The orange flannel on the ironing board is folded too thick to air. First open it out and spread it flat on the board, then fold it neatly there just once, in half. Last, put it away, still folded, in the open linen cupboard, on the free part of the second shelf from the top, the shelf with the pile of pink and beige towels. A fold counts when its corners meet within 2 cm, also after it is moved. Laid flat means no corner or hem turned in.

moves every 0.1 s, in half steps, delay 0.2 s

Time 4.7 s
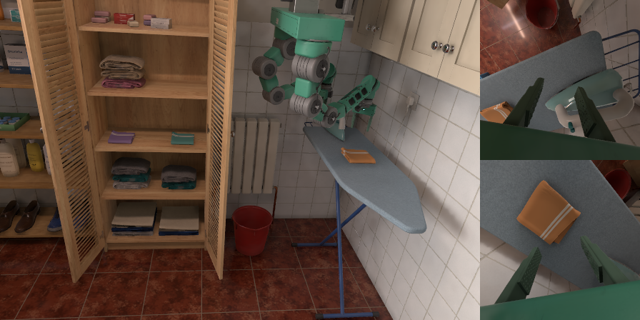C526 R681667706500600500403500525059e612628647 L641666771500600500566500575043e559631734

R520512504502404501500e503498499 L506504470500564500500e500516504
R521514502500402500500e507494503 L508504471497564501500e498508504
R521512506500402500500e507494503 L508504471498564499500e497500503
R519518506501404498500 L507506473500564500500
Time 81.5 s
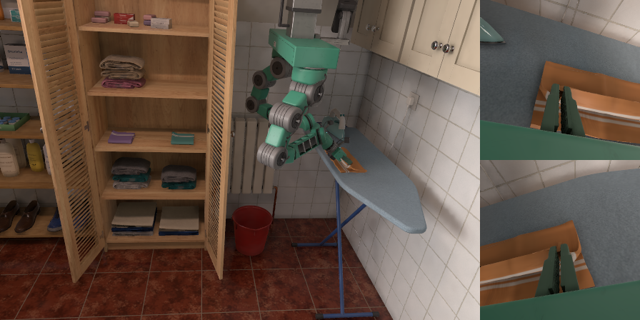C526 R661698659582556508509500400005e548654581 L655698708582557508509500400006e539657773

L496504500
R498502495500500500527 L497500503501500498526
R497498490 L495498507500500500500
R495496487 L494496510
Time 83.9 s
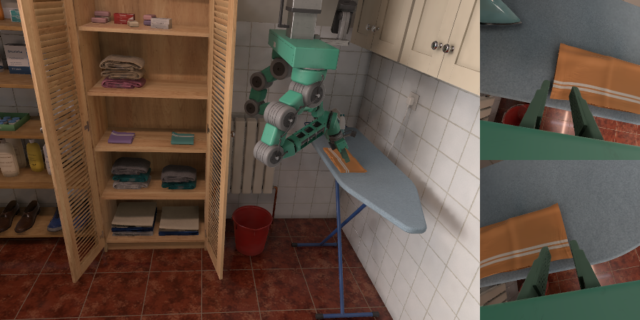C526 R657690652540591504509500400036e554662605 L650690714540592505510501400036e545663751

R564514498495498550500 L565516516495500550500
R557520497495498539500 L559520515497500540500
R550528499497500529500e591488531 L551526512498500527500
R535528499e546494514 L534528507498500514500e557500489
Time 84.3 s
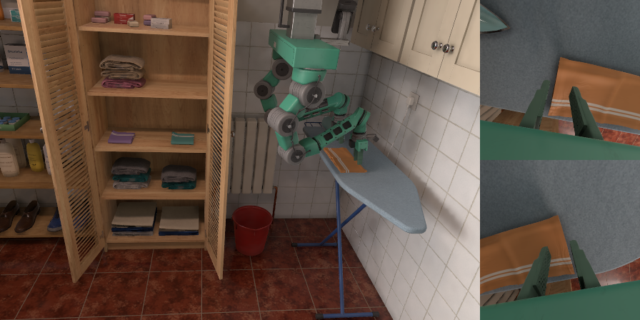C526 R670693652510600501510500400036e583663622 L663693717509600501510500401036e573663738

R524522499500500506500 L522522505
R507514499 L506514500
R502506501 L502506501
L500502500500500500500
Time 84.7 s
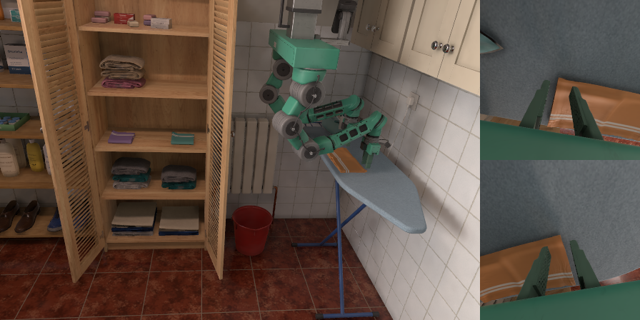C526 R677698652499600500509500400036e591661624 L670698719500600500510500401036e581663737

hold
hold
hold
R500502504 L500502496
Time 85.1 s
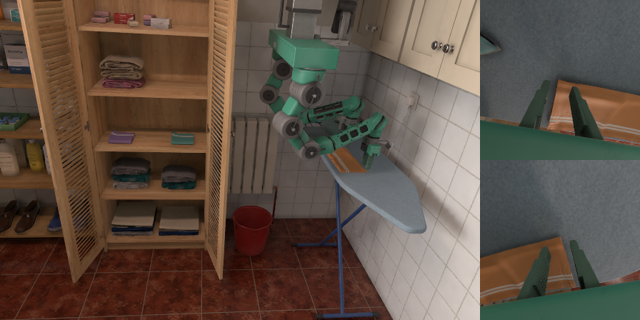C526 R677698652499600500509500400036e591662624 L670698719500600500510500401036e581663737

R499504508 L499504491
R500504511 L500504489
R500504511 L500504489
R500504511 L502504490
R498506510 L499504491
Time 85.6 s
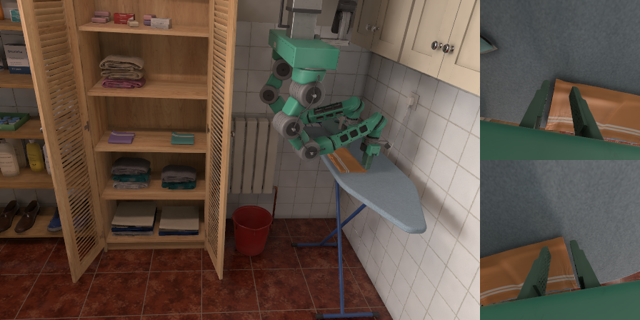C526 R677699654499600500510500400036e591662625 L670699717500600500510500401036e582663736

R498506510 L499504491
R500506511 L499504491
R501504509 L502504490
R501504509 L502504490
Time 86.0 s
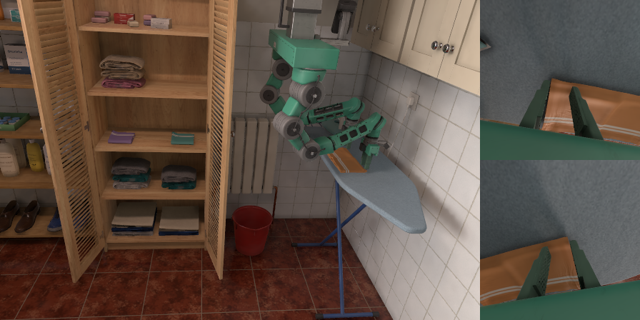C526 R677700656499600500510500400036e592662625 L670700715500600500510500401036e582663736

R498506510 L500506489
R498506510 L499506491
R500504511 L499504491
R500504511 L499504491
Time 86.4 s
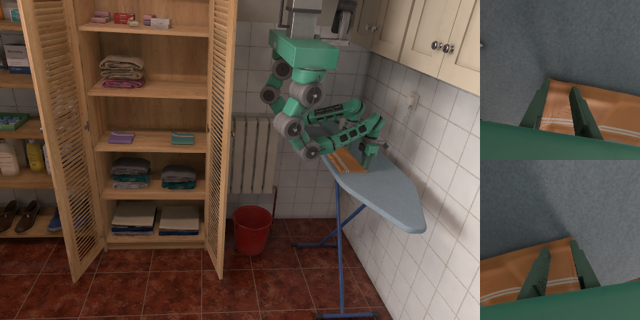C526 R677701658499600500509500400036e592662625 L670701713500600500510500401036e582664736

R500504511 L500504489
R499506508 L499504491
R500506504 L500506494
R501508503 L501508498
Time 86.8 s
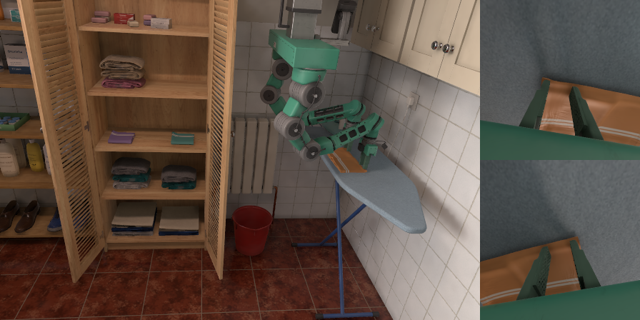C526 R676702660499600500509500400036e592662626 L670701711500600500510500401036e582664735

R500508500 L500508500
R500508500 L500508500
R500508500 L500508500
R500508500 L500508500
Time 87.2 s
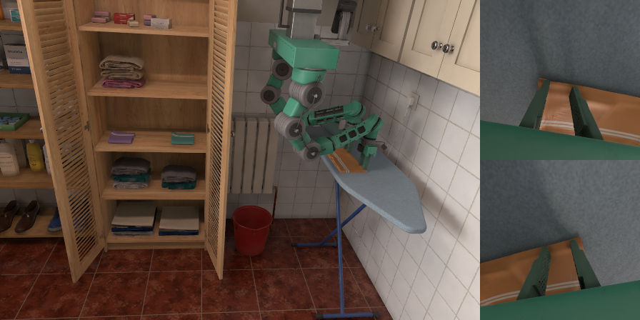C526 R677704661499600500509500400036e592663626 L670703710500600500510500401036e582664735

R500508500 L500508500
R500510500500500500490 L500508500500500500490
R500500500 L500500500500500500490
L499500502500500500490
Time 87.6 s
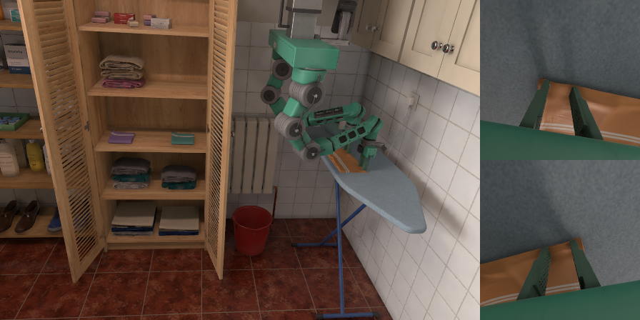C526 R677705661499600500510500400035e592663626 L670704710500600500510500401035e582664735

hold
hold
R500500500500500500497 L500502500500500500497
hold
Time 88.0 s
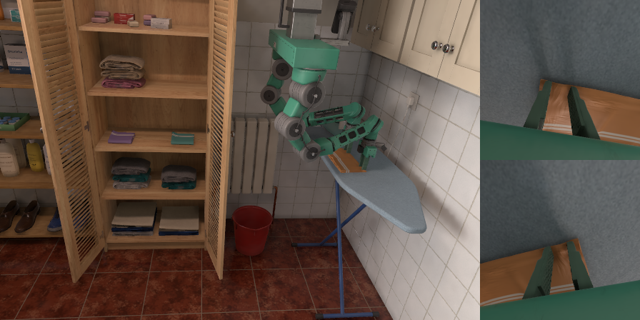C526 R677704661499600500509500400026e592663626 L670704711500600500510500401026e582665736

R500500500500500500490 L500502500500500500490
R499502502 L500504500
R498504504500500500491 L499506497500500500491
R500504506500500500494 L500506494500500500493
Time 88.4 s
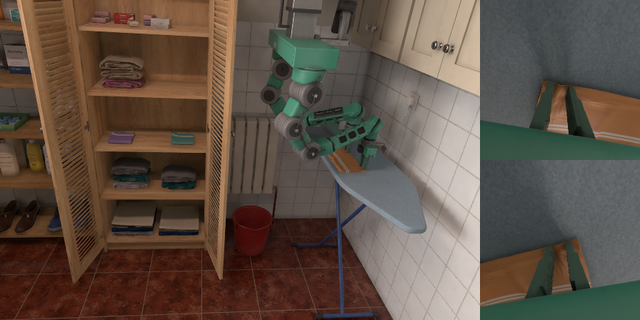C526 R677705661499600500509500400014e592663626 L670705711500600500510500401015e582665736

R500504506 L500506494500500500495
L500504496
hold
hold
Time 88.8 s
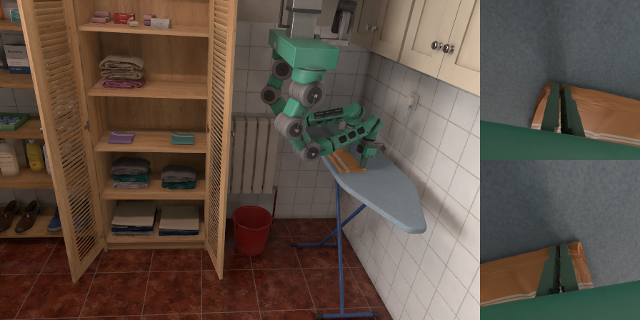C526 R677705662499600500509500400005e592663626 L670705710500600500510500401005e582665735

hold
R497496501501500498500 L499496497500500500490
R496486500500500496500 L497488497499500497500
R491472501500500494500 L494474498500500494500
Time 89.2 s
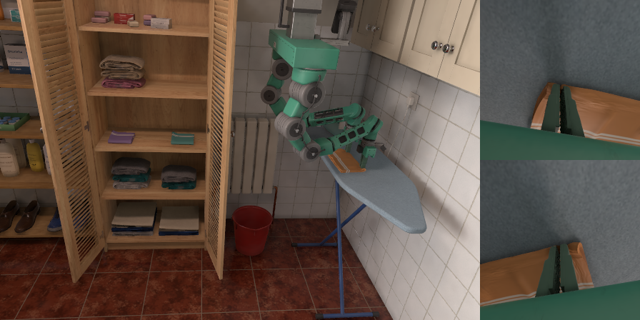C526 R676704662500600500509500400004e592663626 L670705710500600500510500401004e582665735

R488460502501500492500 L494460500501500492500
R489452500502500490495 L496452498502502490500
R489454500502500490500 L496454498501502492500
R491466501501500492500 L496464498500500494500
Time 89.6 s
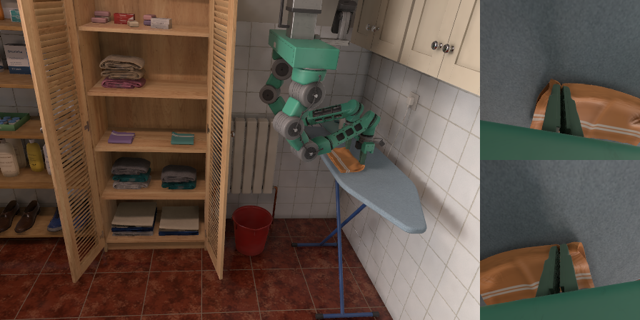C526 R674696662507600501509500400004e588663624 L669696709507600501509500400003e580664736

R496478500500500496500 L496476498500500496500
R498490499 L498490499
R500496500
hold
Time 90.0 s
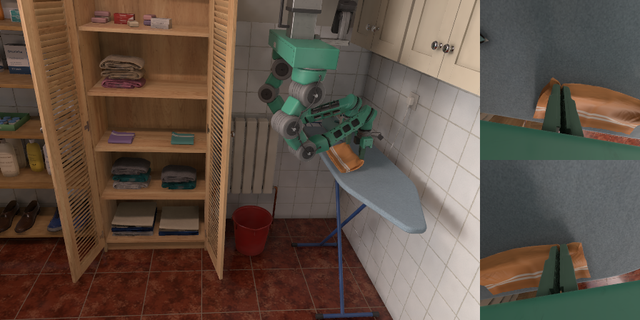C526 R673692662510600501509500400003e587662624 L668692709509600500509500400003e579663736

hold
hold
hold
R500488500500500496500 L500488500502500496500
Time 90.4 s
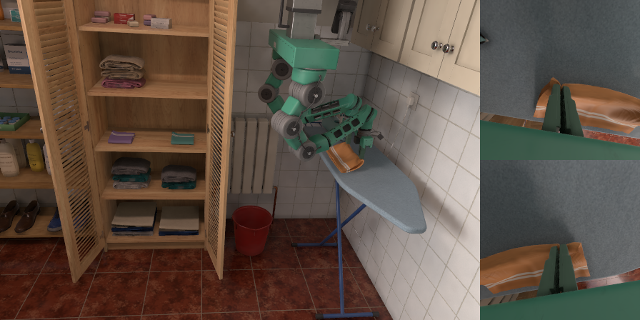C526 R673692662510600501509500400003e587662624 L668692709509600500509500400003e579663736

R500474500501500492500 L500474500501500492500
R498452499502500486500 L498452499502498484500
R498432499502500479500 L497432501502498479500
R496412500502500473500 L497412501502500473500
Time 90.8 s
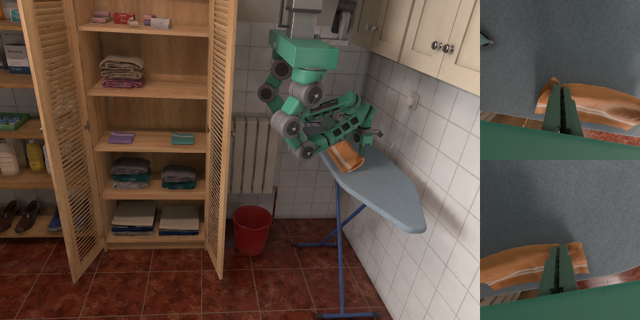C526 R673686662516599502509500400003e585662623 L668687709516599501510500400003e577663736

R497404501501500470500 L497404501505500472500
R500398500502500468500 L500398500504500469500
R504398500503500471500 L506398500504500469500
R511398500502500473500 L513396501503500471500
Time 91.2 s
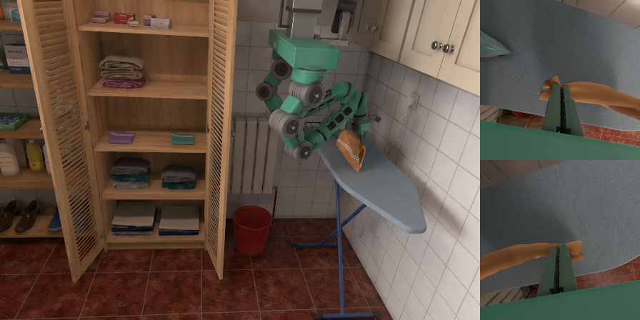C526 R672666662537593503509500400003e582661621 L668666709536593504510500400003e574662737

R519398501502500475500 L518396503504498476500
R525396502502500475500 L524396504503500477500e540488482
R525398502503500477500 L527400502503500477500e544490477
R524406504502500479500 L525408502503500477500e542488476
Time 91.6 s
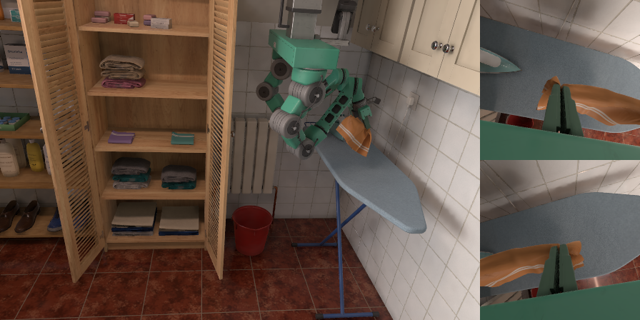C526 R677642662556583505509500400003e586659624 L672642709555583505509500400003e579659734

R521418502501500481500 L519418501501500481500e532484481
R514442502502500486500e529496518 L513442501501500487500e520482489
R508462501502500490500 L508462501501500492500e509488493
R504484500 L506484500e504496495
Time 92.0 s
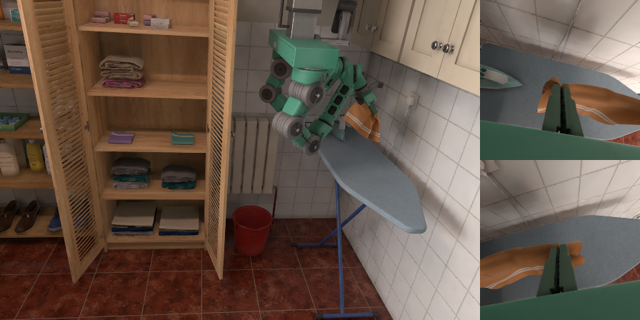C526 R680627663565576506509500400003e593656629 L676627710564576506510500400003e586656731

L502494501501500498500e501500498
Le498502499
hold
hold
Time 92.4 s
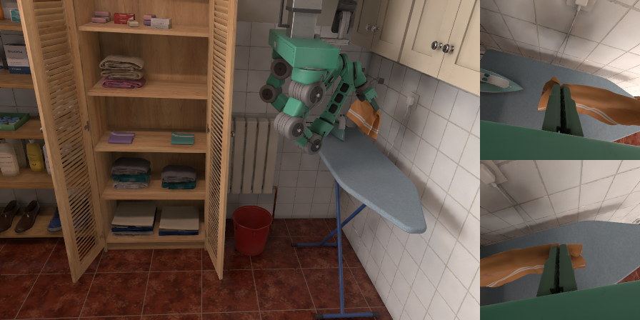C526 R681625663566575506509500400003e594656630 L676625710566575507510500400003e587655730

hold
hold
hold
hold
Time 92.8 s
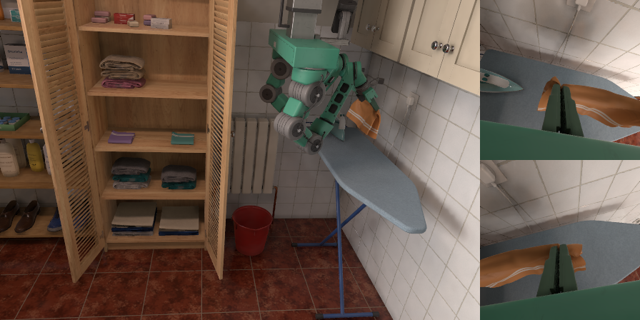C526 R681625663566575506509500400003e594656630 L676625710566575507510501400003e587655730

hold
hold
hold
hold
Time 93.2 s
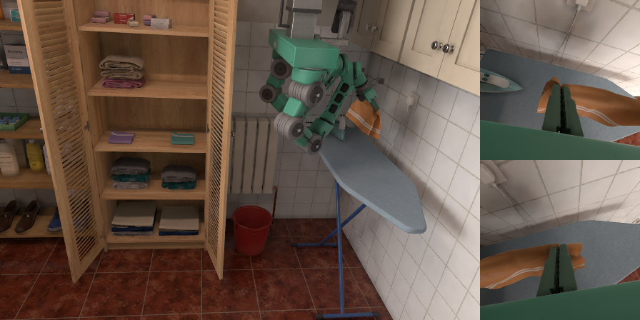C526 R681625663566575506509500400003e594656630 L676625710566575507510501400003e587655730

hold
hold
hold
hold
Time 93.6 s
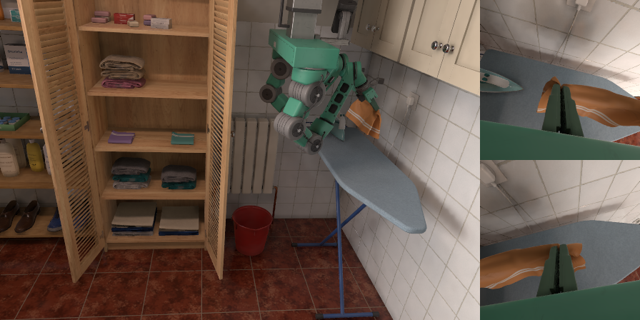C526 R681625663566575506509500400003e594656630 L676625710566575507510501400003e587655730

hold
hold
hold
hold
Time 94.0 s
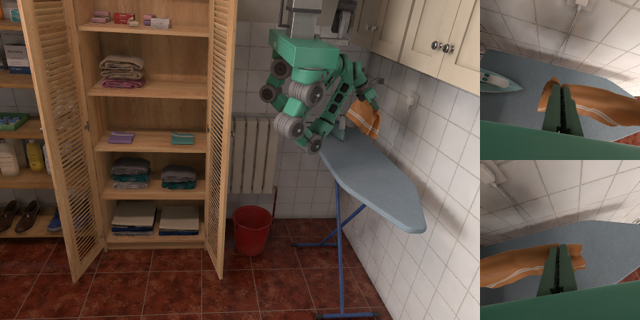C526 R681625663566575506509500400003e594656630 L676625710566575507510501400003e587655730

hold
hold
hold
hold
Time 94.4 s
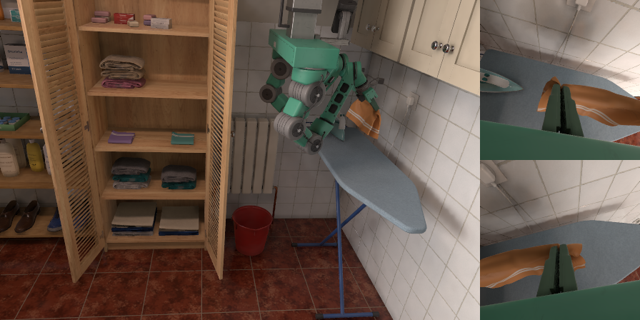C526 R681625663566575506509500400003e594656630 L676625710566575507510501400003e587655730

hold
hold
hold
hold
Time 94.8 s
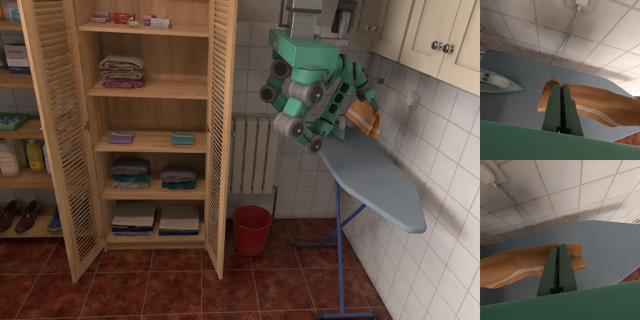C526 R681625663566575506509500400003e594656630 L676625710566575507510501400003e587655730

hold
hold
hold
hold
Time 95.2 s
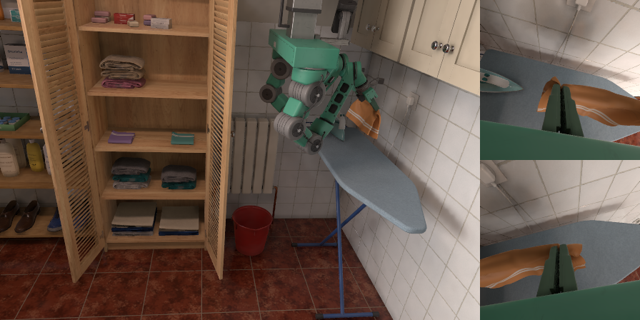C526 R681625663566575506509500400003e594656630 L676625710566575507510501400003e587655730

hold
hold
hold
hold
B499495496
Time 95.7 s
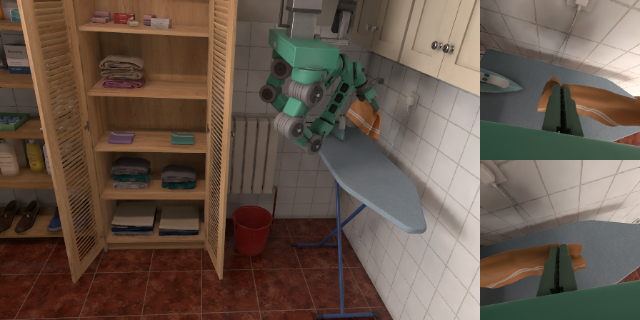C526 R681625663566575506509500400003e594656630 L676625710566575507510501400003e587655730

B498487489
B496477480
B493468473
B491460466
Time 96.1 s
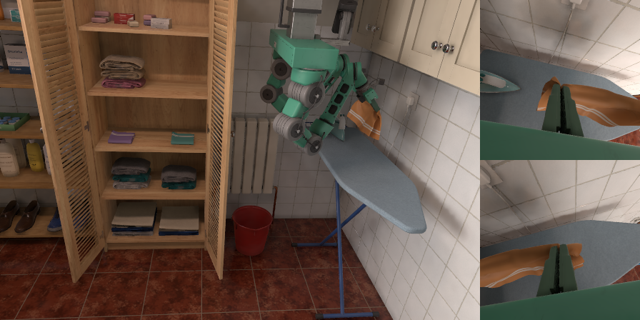C526 R680625654566575504506500400003e592656624 L677625702566575505506501400003e588655725

R499500497 B490453460
B488446454
B487441450
B486437446
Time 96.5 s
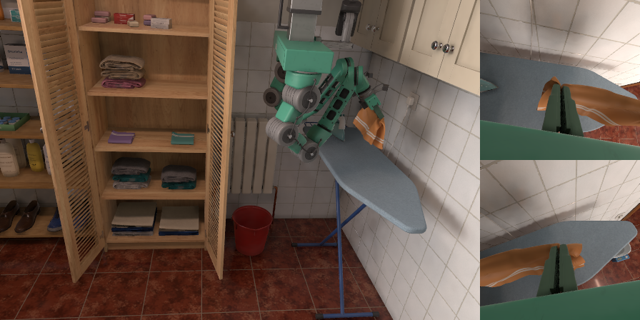C526 R673625622566575497495500400003e583656602 L676625670566575497495501400003e590655703

B485434444
B484433442
B484434443
B484435444
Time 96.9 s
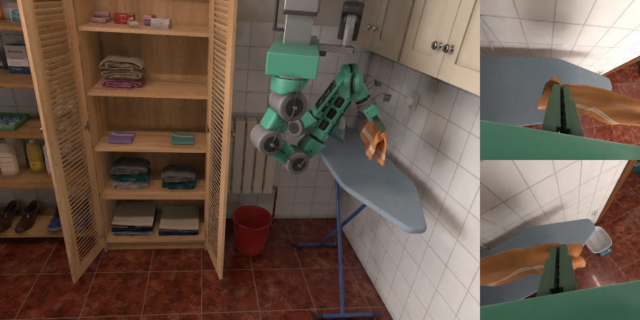C526 R657625578565575486478500402003e565656573 L668625624564575486478501402003e589655671

B485436445
B487440448
L500500500 B488445453
B489452459
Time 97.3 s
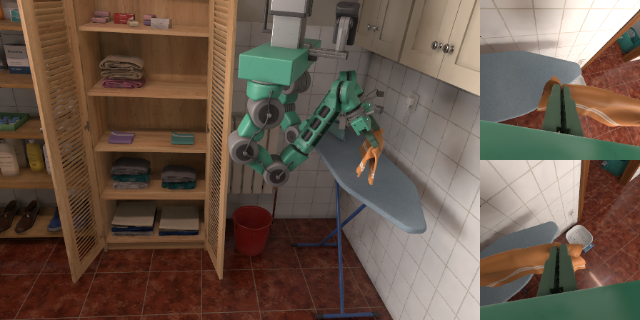C526 R631625533561575474461500408003e542656549 L650625577561575475461501408003e583655641

B491459465
B493467471
B495475478
B497484486
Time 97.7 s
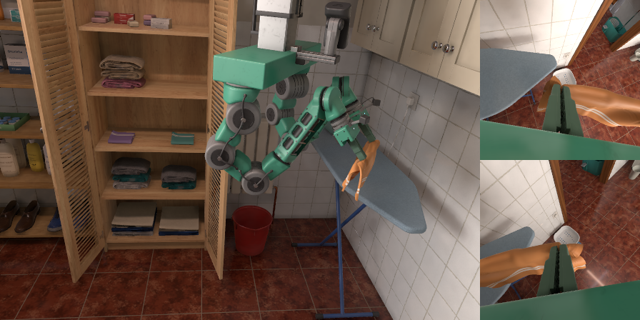C526 R615625513558575469452500412003e525656534 L638625554558575469452501412003e576655622

B499493494
B500498496
B500499493
B499497486
